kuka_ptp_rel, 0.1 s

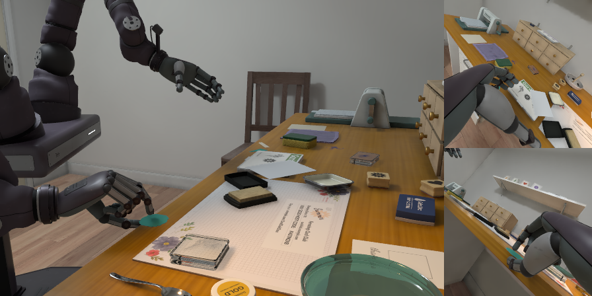R joints 83 41 17 136 -87 -71 -16, 437 -405 6, 75 24 -62, 59 19 79, 4, tips 15 27 140, 15 57 141, 7 35 80, -9 32 70, -22 32 63. L joints -43 17 -13 137 44 -33 34, 527 -1 195, 46 -71 -53, -78 -61 13, 114, tips 15 24 137, 21 -109 141, 4 -109 141, -13 -110 136, -28 -111 118. Torso joints 457. Camera 585 -1088 307, 0 97 -24, 100 0 -1

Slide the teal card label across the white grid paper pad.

R: PTP_REL {A1 -0.10, A2 0.02, A3 0.07, A4 -0.05, A5 0.15, A6 0.06, A7 0.00}
